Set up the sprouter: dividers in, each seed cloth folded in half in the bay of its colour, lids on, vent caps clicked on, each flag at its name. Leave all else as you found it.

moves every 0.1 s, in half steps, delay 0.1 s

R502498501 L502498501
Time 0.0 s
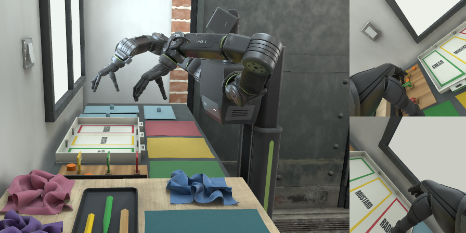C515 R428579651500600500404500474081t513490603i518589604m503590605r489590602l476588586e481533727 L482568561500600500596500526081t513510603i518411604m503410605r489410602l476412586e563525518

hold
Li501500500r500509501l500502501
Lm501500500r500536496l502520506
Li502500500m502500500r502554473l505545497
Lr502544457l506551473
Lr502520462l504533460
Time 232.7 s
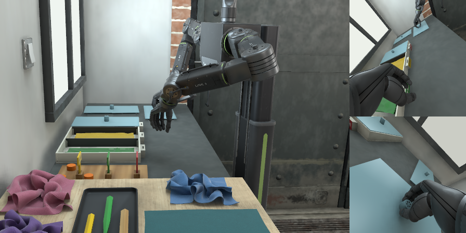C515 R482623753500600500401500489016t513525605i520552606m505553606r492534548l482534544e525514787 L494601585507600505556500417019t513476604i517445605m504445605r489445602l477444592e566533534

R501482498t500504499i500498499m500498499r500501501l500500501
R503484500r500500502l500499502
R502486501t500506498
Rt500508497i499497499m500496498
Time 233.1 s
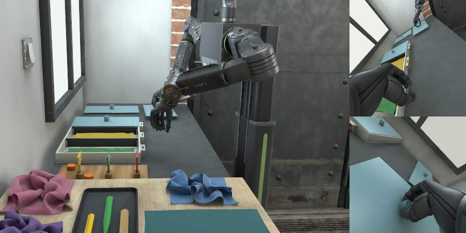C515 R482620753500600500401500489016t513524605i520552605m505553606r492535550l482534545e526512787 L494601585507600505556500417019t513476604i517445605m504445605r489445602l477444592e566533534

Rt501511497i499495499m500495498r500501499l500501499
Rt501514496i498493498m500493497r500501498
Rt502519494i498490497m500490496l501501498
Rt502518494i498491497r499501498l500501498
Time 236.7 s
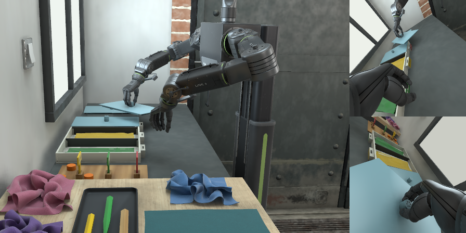C515 R450604695498600496435496424014t513525604i520552605m505552605r491536547l481535543e505545778 L494601585507600505556500417019t513476604i517445605m504445605r489445602l477444592e566533534

R477496435499474502500
R477498435499472502500
R479498436499472502500
R479496436500472503500
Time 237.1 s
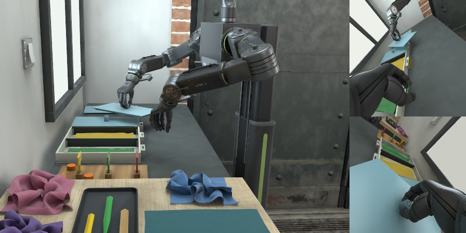C515 R446604684499600496448496415014t513525604i520552605m505552605r491536547l481535543e498554770 L494601585507600505556500417019t513476604i517445605m504445605r489445602l477444592e566533534

R479496436499474502500
R479496436500474500500
R479496436500474500500
R477496435499474502500
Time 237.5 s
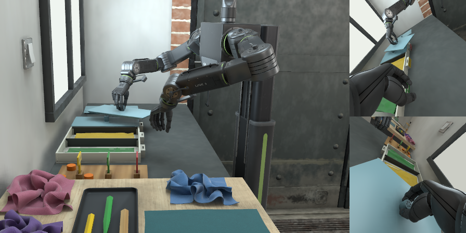C515 R442604673500600496462496408014t513525604i520552605m505552605r491536547l481535543e491559761 L494601585507600505556500417019t513476604i517445605m504445605r489445602l477444592e566533534

R477496435499474502500
R477496435499474502500
R480498435500474500500
R480498435500474500500
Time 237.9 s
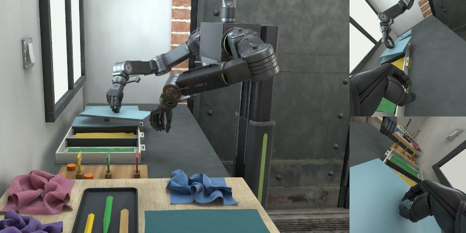C515 R438604662500600496477496403014t513525604i520552605m505552605r491536547l481535543e484562750 L494601585507600505556500417019t513476604i517445605m504445605r489445602l477444592e566533534

R481498433499476502500
R481498433500478503500
R486500434499480502500
R487502435499482502500
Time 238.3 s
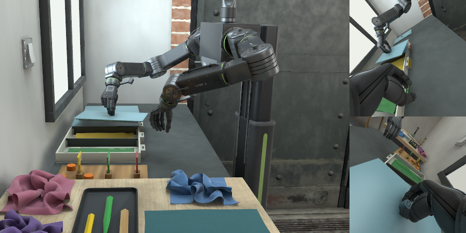C515 R434604651501600496491496400014t513525604i520552605m505552605r491536547l481535543e478564737 L494601585507600505556500417019t513476604i517445605m504445605r489445602l477444592e566532534

R490502434499486502500
R492502435499488502500
R494502439502490501500
R495502445500490500500
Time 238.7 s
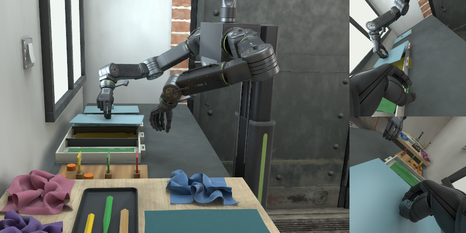C515 R432605639501600496500496400014t513525604i520552605m505552605r491536547l481535543e474564725 L494601585507600505556500417019t513476604i517445605m504445605r489445602l477444592e566532534

R494502449499490502500
R493504454499492502500
R497506459499494502500
R498512469
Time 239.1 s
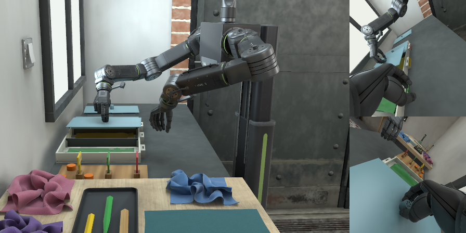C515 R431606631501600496505496400014t513525604i520552605m505552605r491536547l481535543e473563715 L494601584507600505556500417019t513476604i517445605m504445605r489445602l477444592e566532534

R501518478499498502500
R501520488
R502520494
R502514497
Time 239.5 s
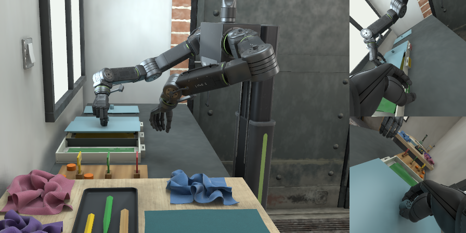C515 R431609626501600496507496400014t513525604i520552605m505552605r491536547l481535543e473563709 L494601584507600505556500417019t513476604i517445605m504445605r489445602l477444592e566532534

R503510500500500500500
R502506501
hold
hold
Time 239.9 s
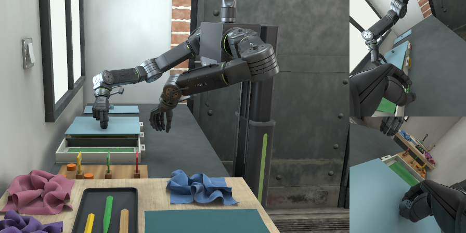C515 R431611626501600496507496400014t513525604i520552605m505552605r491536547l481535543e473564708 L494601584507600505556500417019t513476604i517445605m504445605r489445602l477444592e566532534

hold
R502496501502498501500
R501498498
R501498498502498501500
R501498498502498501500
